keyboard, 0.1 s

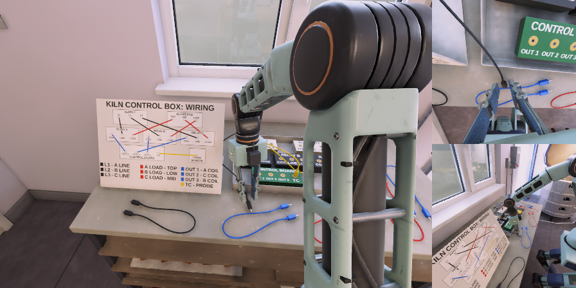R 101 537 412, 8 96 -26, 96 0 29, 26. Base. Camera 588, 0 63 77, 100 0 0

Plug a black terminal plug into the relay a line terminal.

> f6 s1
